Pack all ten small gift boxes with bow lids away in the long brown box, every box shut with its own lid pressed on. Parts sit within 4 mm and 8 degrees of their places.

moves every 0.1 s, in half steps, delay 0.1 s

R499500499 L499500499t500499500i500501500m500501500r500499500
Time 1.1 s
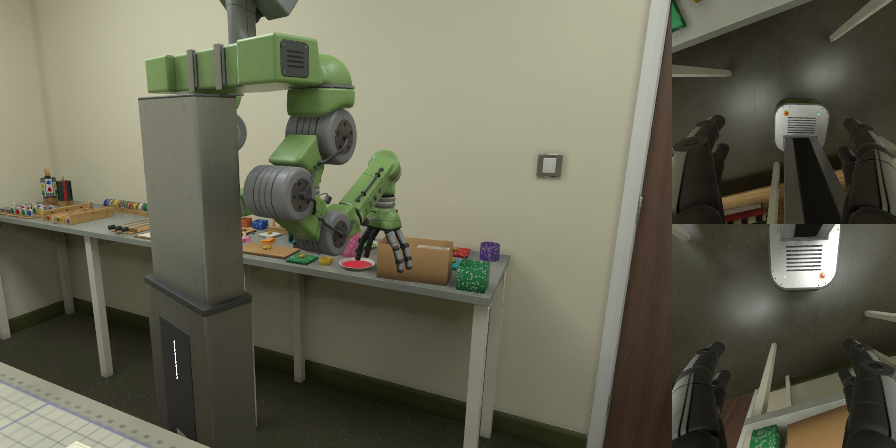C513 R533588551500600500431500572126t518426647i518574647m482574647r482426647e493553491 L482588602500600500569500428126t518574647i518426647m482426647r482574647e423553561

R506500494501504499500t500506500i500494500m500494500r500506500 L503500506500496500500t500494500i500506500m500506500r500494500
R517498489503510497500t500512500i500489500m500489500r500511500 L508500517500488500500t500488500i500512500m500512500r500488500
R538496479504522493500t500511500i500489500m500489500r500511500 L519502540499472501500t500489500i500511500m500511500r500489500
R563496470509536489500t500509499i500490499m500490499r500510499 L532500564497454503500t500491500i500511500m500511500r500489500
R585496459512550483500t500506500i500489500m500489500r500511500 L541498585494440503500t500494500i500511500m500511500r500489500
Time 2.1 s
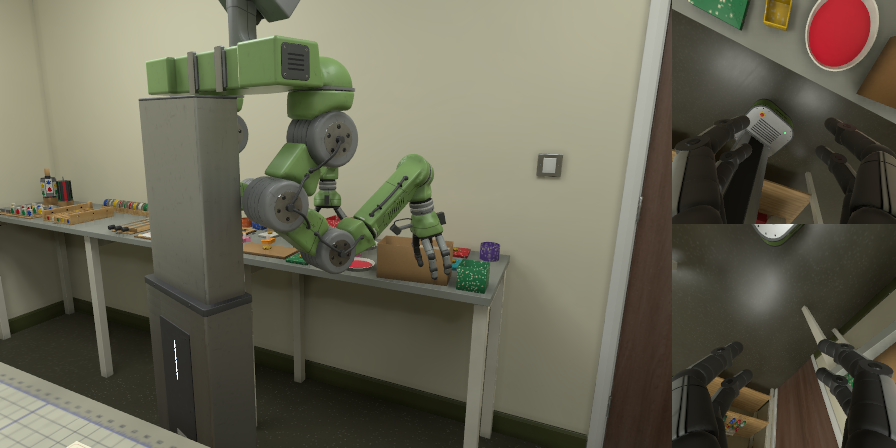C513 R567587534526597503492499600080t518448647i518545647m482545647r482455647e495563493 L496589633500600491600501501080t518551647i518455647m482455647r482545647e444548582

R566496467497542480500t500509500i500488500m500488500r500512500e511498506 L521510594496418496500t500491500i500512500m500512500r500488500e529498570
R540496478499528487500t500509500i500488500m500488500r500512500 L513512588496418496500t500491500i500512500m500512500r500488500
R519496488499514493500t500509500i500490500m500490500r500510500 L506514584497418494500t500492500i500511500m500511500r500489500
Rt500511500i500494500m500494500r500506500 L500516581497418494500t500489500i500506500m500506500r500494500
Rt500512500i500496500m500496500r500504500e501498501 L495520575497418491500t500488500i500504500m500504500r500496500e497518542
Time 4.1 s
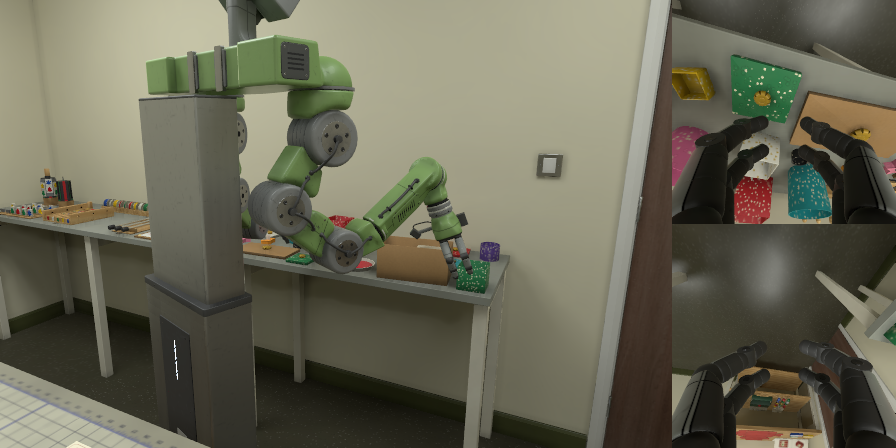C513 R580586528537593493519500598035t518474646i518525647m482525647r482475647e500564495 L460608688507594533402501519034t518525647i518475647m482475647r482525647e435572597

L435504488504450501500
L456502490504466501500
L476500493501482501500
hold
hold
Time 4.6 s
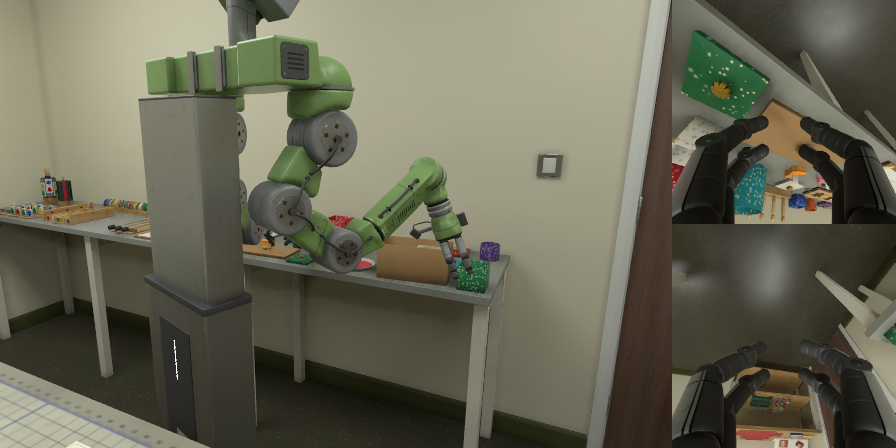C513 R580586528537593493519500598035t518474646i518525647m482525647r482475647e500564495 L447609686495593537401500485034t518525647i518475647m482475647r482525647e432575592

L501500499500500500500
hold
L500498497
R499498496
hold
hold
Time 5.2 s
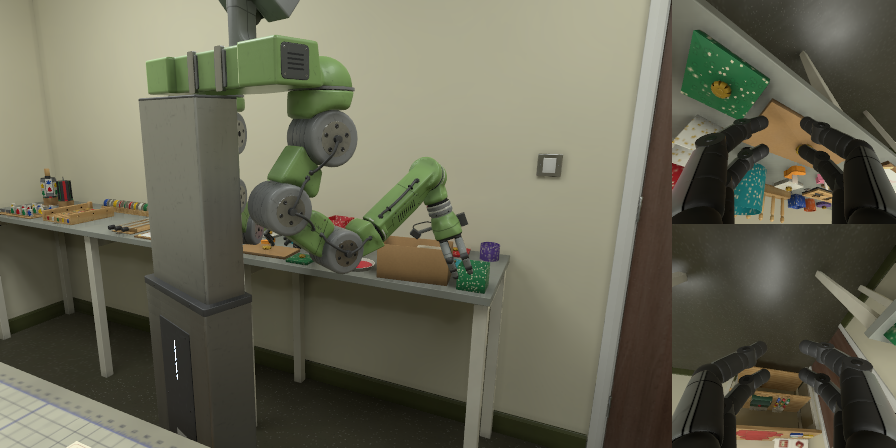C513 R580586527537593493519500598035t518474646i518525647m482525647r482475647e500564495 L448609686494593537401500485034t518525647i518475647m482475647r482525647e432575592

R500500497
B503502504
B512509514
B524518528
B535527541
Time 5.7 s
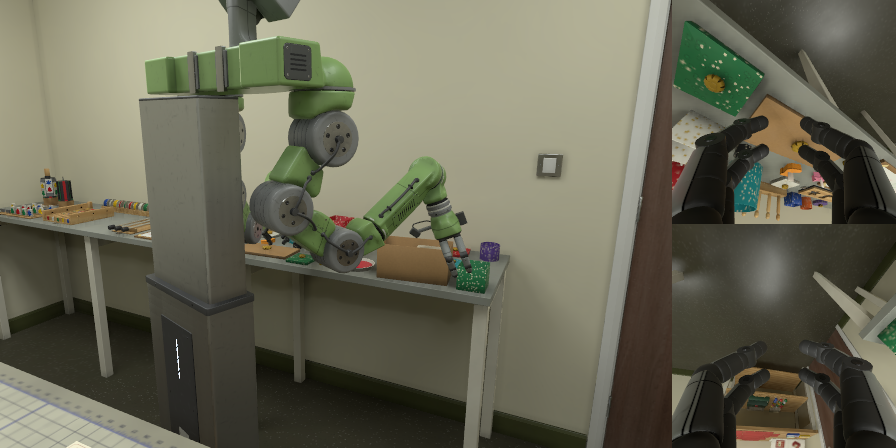C513 R580586533537593495516499599035t518474646i518525647m482525647r482475647e500564498 L444608688493593537402500482034t518525647i518475647m482475647r482525647e431575594

B543533551
B548537557
B549538558
B546536556
B540532549
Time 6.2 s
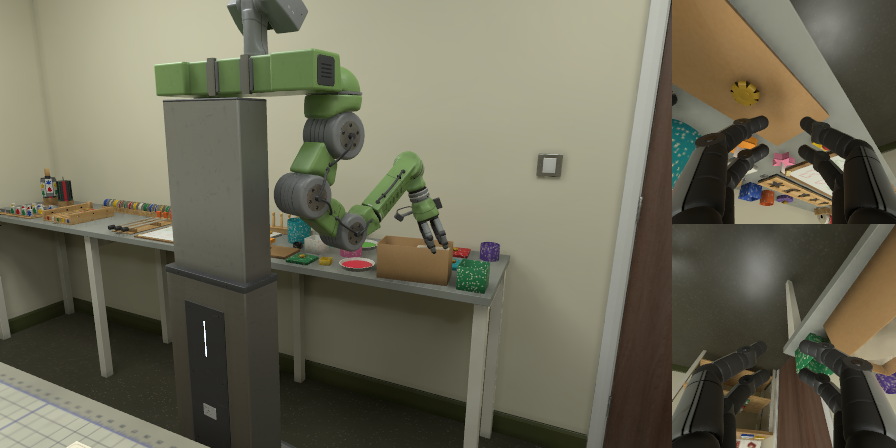C513 R576586596537593501495501600035t518474646i518525647m482525647r482475647e505564545 L410610719486593534408500462034t518525647i518475647m482475647r482525647e416575623

B532525539
B522516526
B510507513
hold
hold
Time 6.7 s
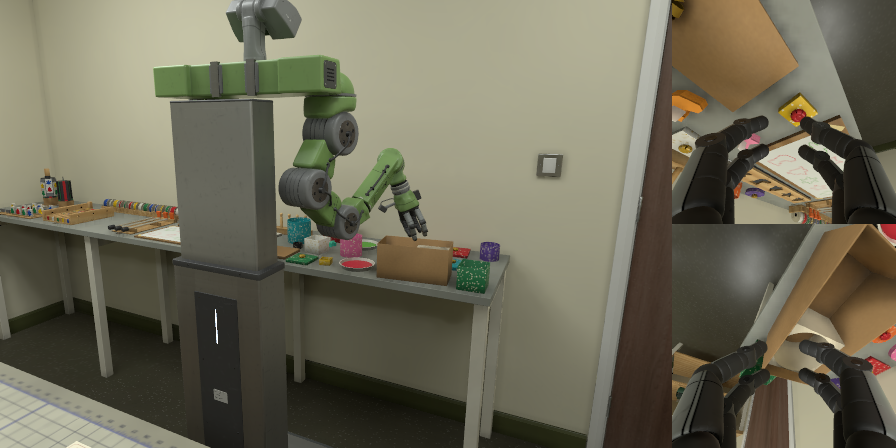C513 R569586619537593504487501599035t518474646i518525647m482525647r482475647e503564562 L393610727483593533411500454034t518525647i518475647m482475647r482525647e409575632

hold
hold
hold
hold
hold
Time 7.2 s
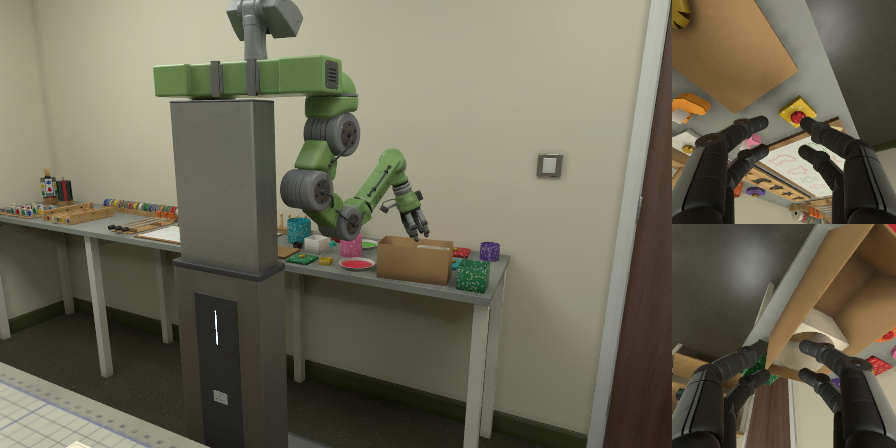C513 R570586618537593505487500599035t518474646i518525647m482525647r482475647e504564562 L394610726483593533411500454034t518525647i518475647m482475647r482525647e409575633

hold
hold
hold
L496494497
L493492499500502500500
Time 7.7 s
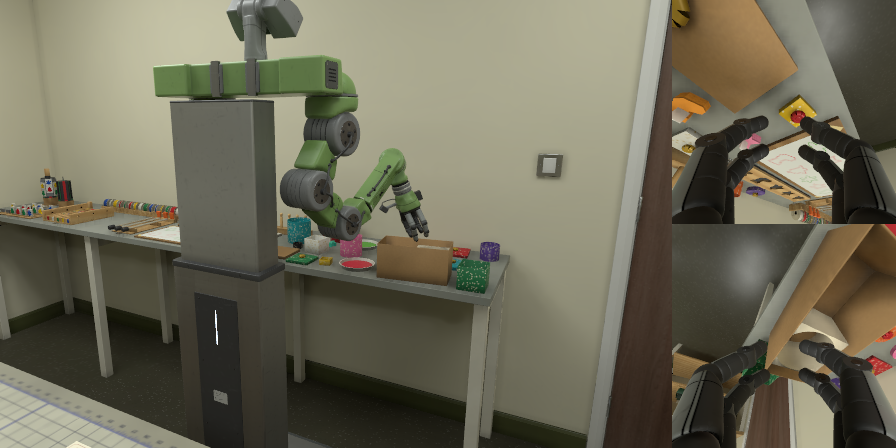C513 R570586618537593505487500599035t518474646i518525647m482525647r482475647e504564562 L394609726483593533411500454034t518525647i518475647m482475647r482525647e409575633

L493492499
hold
hold
L500498496
L499500498
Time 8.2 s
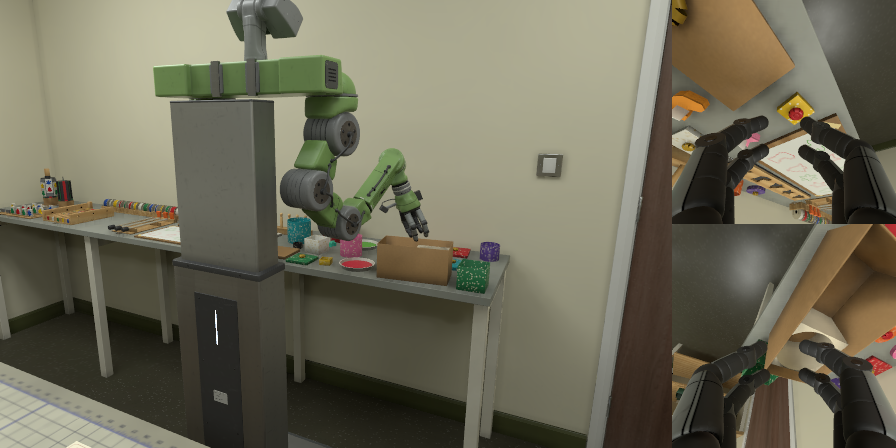C513 R570586618537593505487500599035t518474646i518525647m482525647r482475647e504564562 L393608726483593533411500455034t518525647i518475647m482475647r482525647e408575633

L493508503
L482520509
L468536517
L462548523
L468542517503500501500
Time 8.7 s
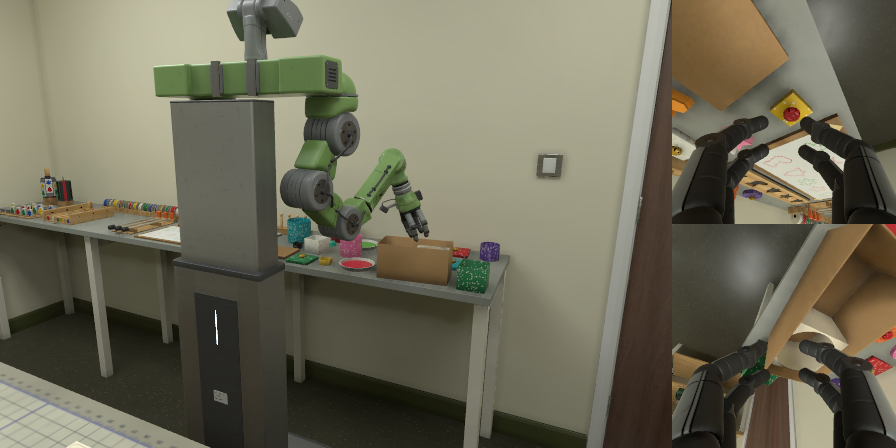C513 R570586618537593505487500599035t518474646i518525647m482525647r482475647e504564562 L388614729483593533411500455034t518525647i518475647m482475647r482525647e407575634

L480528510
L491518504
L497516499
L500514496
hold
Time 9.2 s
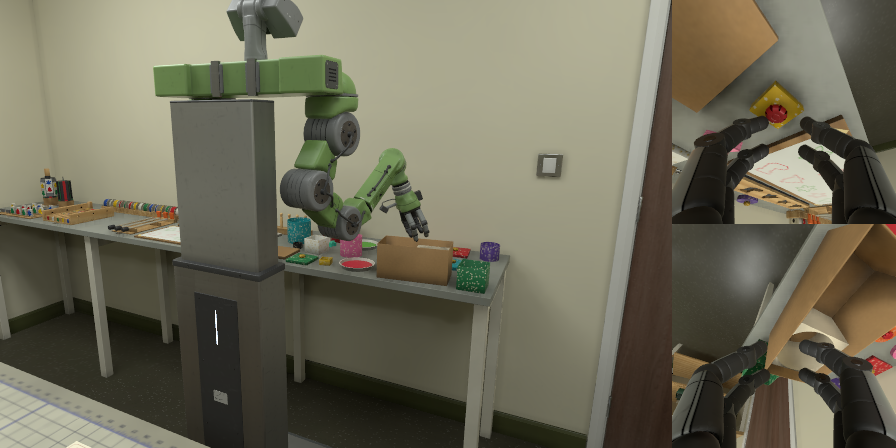C513 R570586618537593505487500599035t518474646i518525647m482525647r482475647e504564562 L385620732483592534411500455034t518525647i518475646m482475647r482525647e406576635

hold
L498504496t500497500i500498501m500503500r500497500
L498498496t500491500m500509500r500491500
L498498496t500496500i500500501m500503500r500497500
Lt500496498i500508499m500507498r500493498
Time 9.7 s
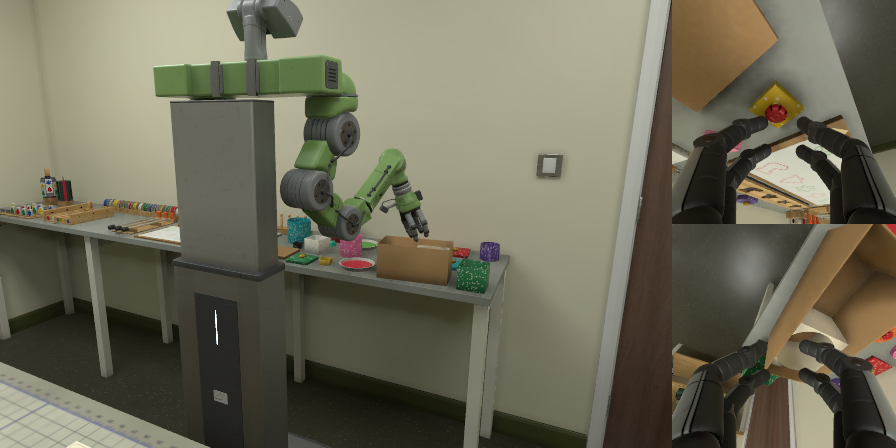C513 R570586618537593505487500599035t518474646i518525647m482525647r482475647e504564562 L385619732483593534411500455029t518519647i518474646m482480647r482520647e406576635

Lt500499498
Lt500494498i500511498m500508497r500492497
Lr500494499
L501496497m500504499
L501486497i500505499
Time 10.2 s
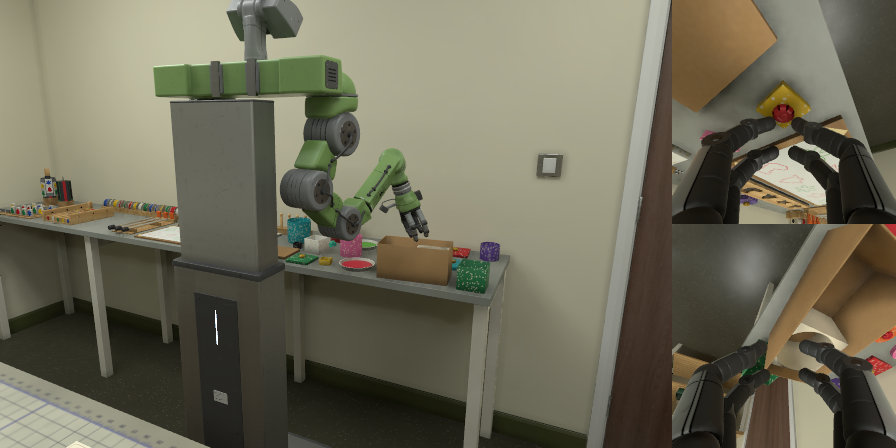C513 R570586618537593505487500599035t518474646i518525647m482525647r482475647e504564562 L385619732483593534411500455015t518515645i518483645m482488644r482512644e406576635

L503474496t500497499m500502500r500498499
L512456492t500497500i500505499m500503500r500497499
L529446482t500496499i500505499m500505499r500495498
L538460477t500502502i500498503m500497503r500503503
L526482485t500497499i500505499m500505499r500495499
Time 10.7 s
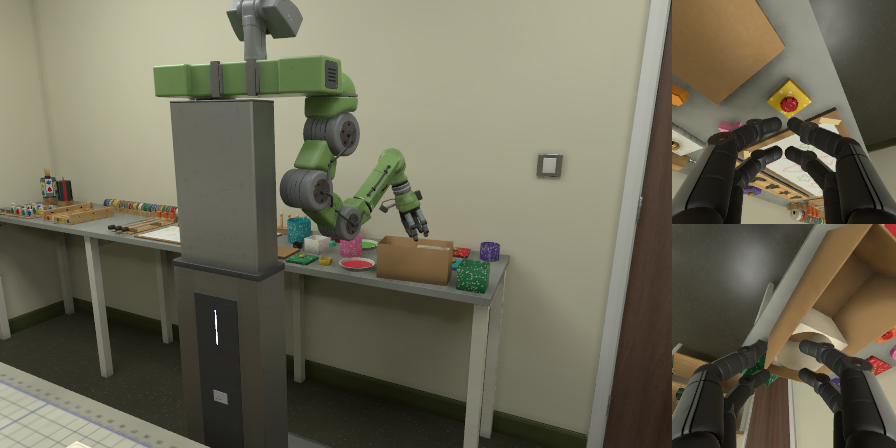C513 R570586618537593505487500599035t518474646i518525647m482525647r482475647e504564562 L388610729483592534411500455004t518510644i518490643m482492643r482508643e407575635

Lt500504503i500495503m500495503r500506503
Lt500499500i500503499m500503499r500497499
Lt500504502i500495502m500493502r500506502
L495494498500498500500t500508500i500491501m500489501r500510501
L491490495500494500500t500513501i500486502m500484502r500515502
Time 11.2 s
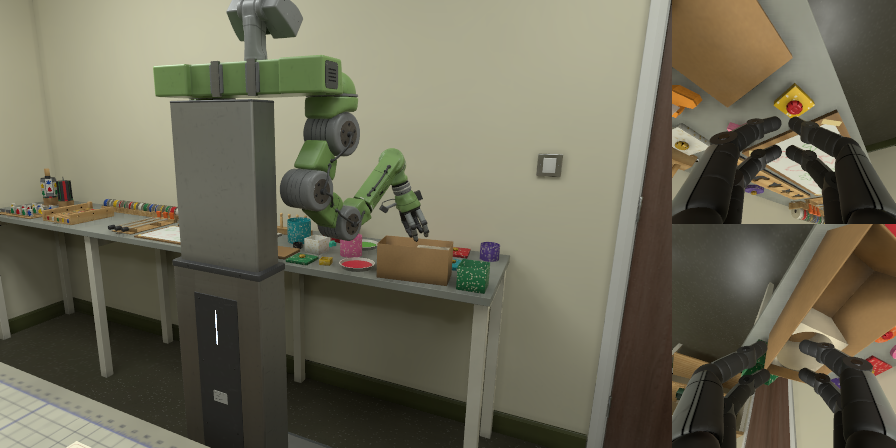C513 R570586618537593505487500599035t518474646i518525647m482525647r482475647e504564562 L391610728483593534411500455010t518513646i518488646m482488646r482512645e408575634

L491490495499492498500i500489501r500512501
Lm500494500
Lt500502500
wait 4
L500496496
hold
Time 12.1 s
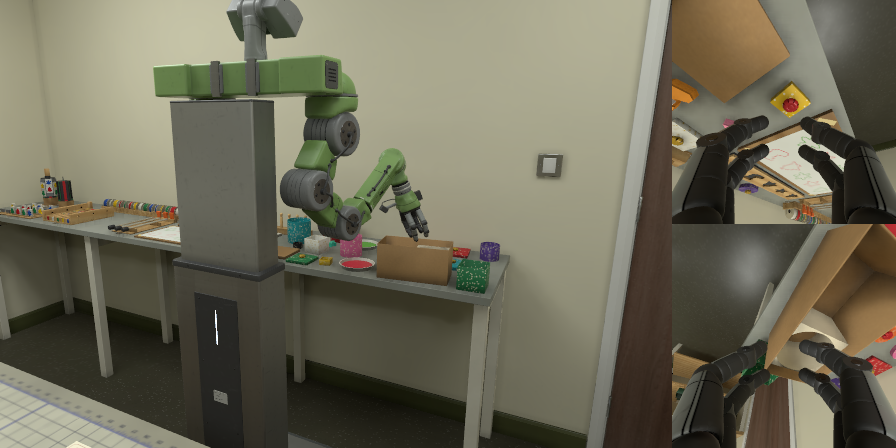C513 R570586618537593505487500599035t518474646i518525647m482525647r482475647e504564562 L389608728482593533413500452034t518525647i518475647m482475647r482526647e407574635

hold
hold
L491508504
L482522509
L478540510
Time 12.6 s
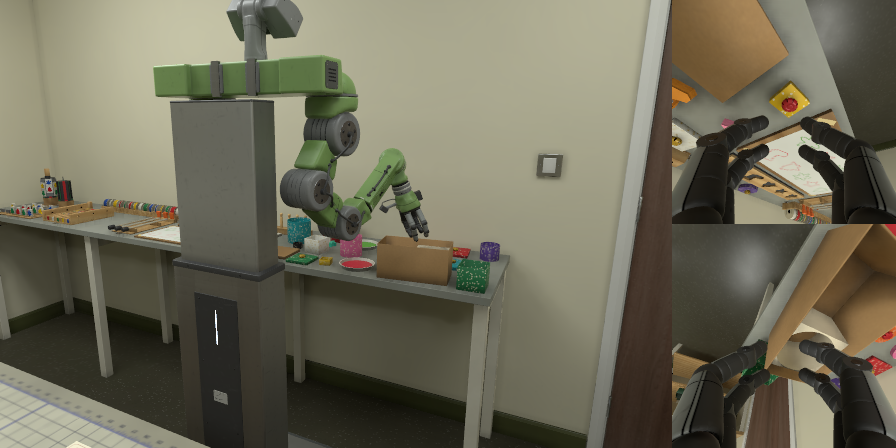C513 R570586618537593505487500599035t518474646i518525647m482525647r482475647e504564562 L388609729482593533413500451034t518525647i518475647m482475647r482526647e407574635

L482550509501502502500
L491546504
L497530499
L498518496
L501510497
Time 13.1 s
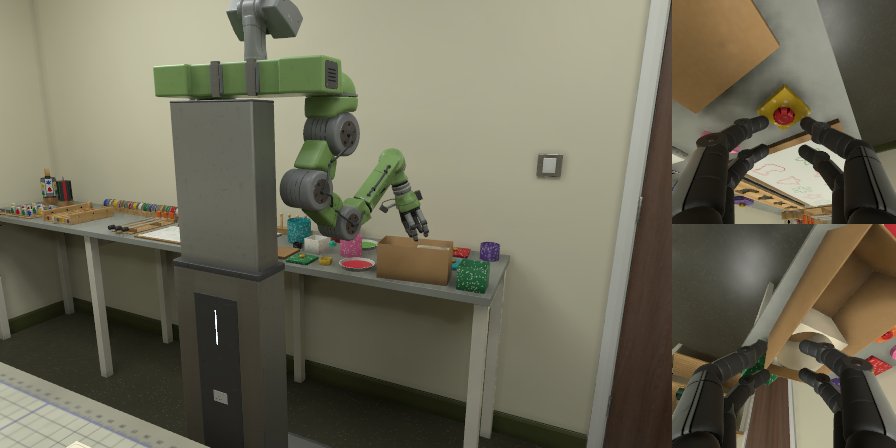C513 R570586618537593505487500599035t518474646i518525647m482525647r482475647e504564562 L385620730482593533412500452034t518525647i518475647m482475647r482526647e406576635

L501504497
L501502497
Li500499500
hold
Lt500497500i500503500m500503500r500497500
L499498498t500491500i500509500m500508500r500491500
L499496498t500496500i500503500m500503500r500497500
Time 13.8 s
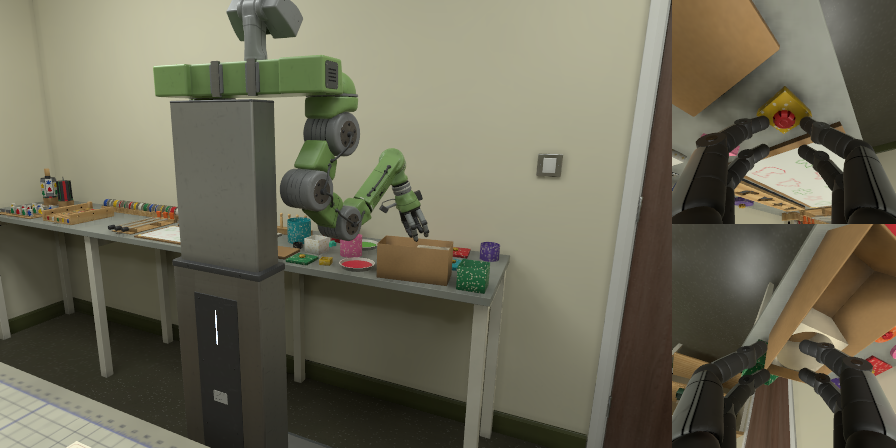C513 R570586618537593505487500599035t518474646i518525647m482525647r482475647e504564562 L385621730482593533412500452031t518524647i518476647m482476647r482524647e406576634

Lt500489496i500517494m500516494r500483494
Lt500481491i500528487m500528487r500472487
Lt500481491i500527487r500474487
Lt500489496i500517494m500505499r500495498
Lt500491497i500514495m500501501r500499500
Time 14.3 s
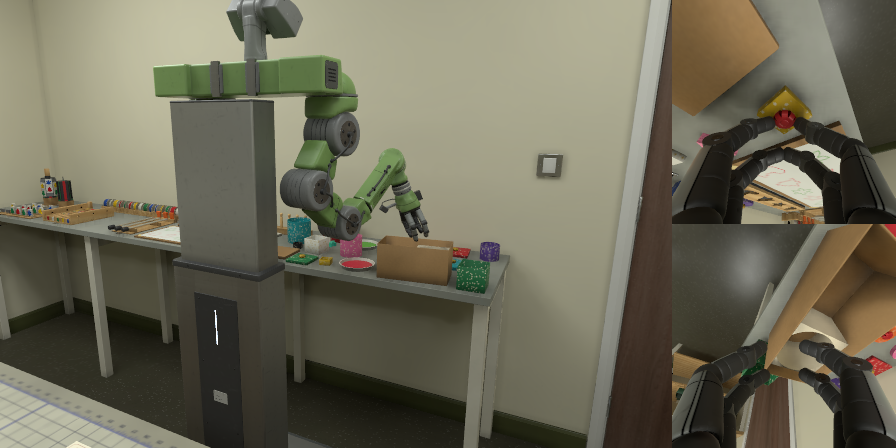C513 R570586618537593505487500599035t518474646i518525647m482525647r482475647e504564562 L385621730482593533412500452019t518518645i518483645m482494641r482505641e406576635

L501496497m500502500
L501484497
L505468496
L517452490
L536446478
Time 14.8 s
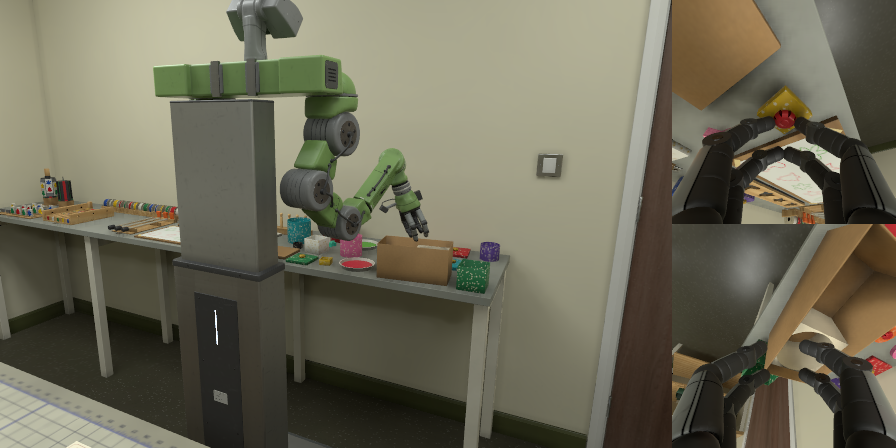C513 R570586618537593505487500599035t518474646i518525647m482525647r482475647e504564562 L386616730482593533412500452020t518518646i518482645m482493642r482507642e406576635

L567458463500498500500t500489496i500516494m500504498r500495498
L592480451t500486494i500520492m500508496r500492496
L612494442t500483493i500524490m500511494r500488494
L623498436t500481491i500527487m500514492r500486492
L625500433499498498500t500478489i500530484m500517490r500483490
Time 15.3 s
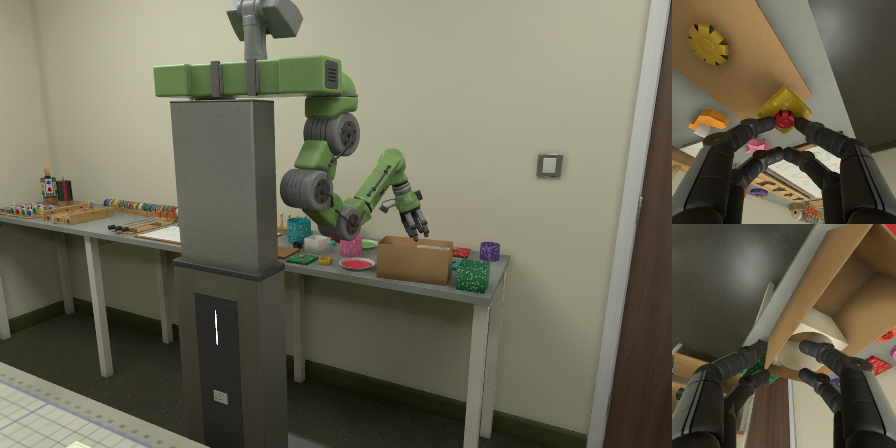C513 R570586618537593505487500599035t518474646i518525647m482525647r482475647e504564562 L407609719481592533413500451019t518518646i518483645m482494641r482506641e412577627

L625500433t500476488i500533482m500520488r500480488
L626500435500498500500
L625502433
L625502433499498498500
L625500433
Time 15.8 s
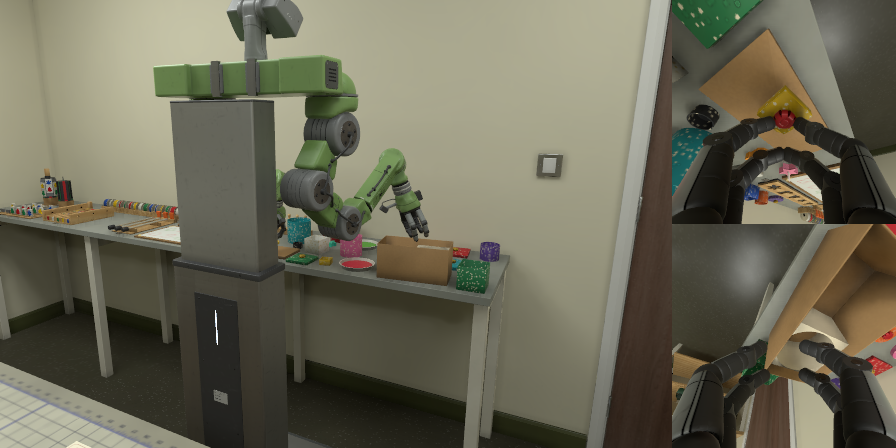C513 R570586618537593505487500599035t518474646i518525647m482525647r482475647e504564562 L440610702480592533413499450018t518517645i518483645m482495641r482505641e418579617

L626498435
L626500435499498498500
L626500435
L624500436
L613500439
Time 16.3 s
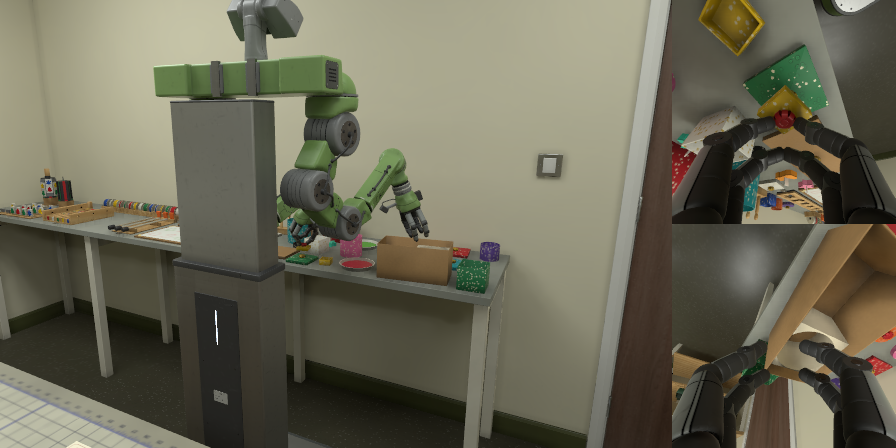C513 R570586618537593505487500599035t518474646i518525647m482525647r482475647e504564562 L473610685480592533414500448018t518517645i518483645m482495641r482505641e428577617

L595500448497498499500
L567498463
L541498478499500498500
L519498489t500480491i500530485m500516491r500484491
Lt500486494i500522490m500508496r500492496
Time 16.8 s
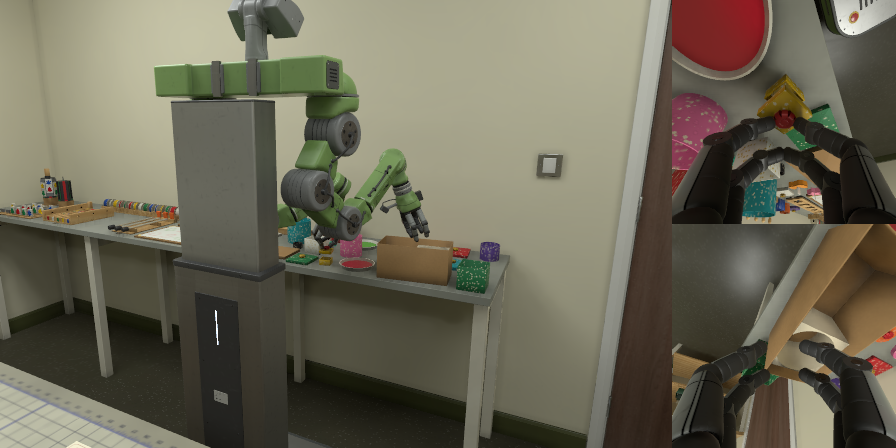C513 R570586618537593505487500599035t518474646i518525647m482525647r482475647e504564562 L492610675480592532415499448018t518517645i518483645m482495641r482505641e441573618

Lt500491497i500514495m500501500r500499500
hold
hold
L497500499
L496500500
L496500500
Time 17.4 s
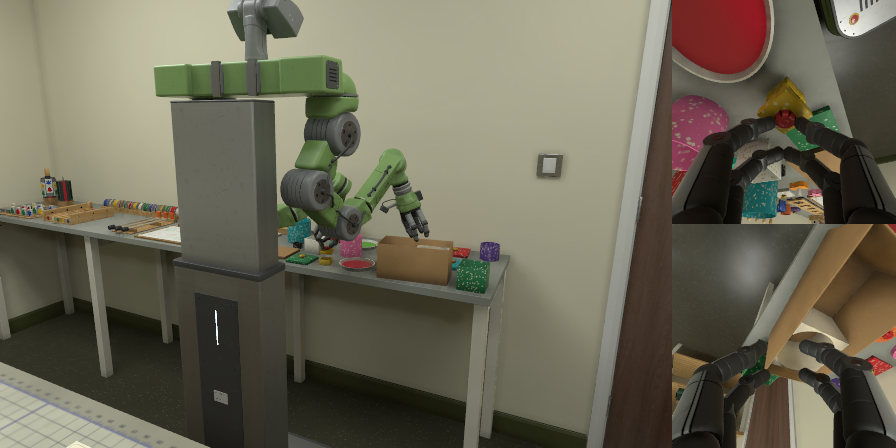C513 R570586618537593505487500599035t518474646i518525647m482525647r482475647e504564562 L492610675480593532415500448020t518519646i518483645m482493642r482507642e440574618

L496500500
hold
hold
hold
L501504497502498504500
L505508496502498508500
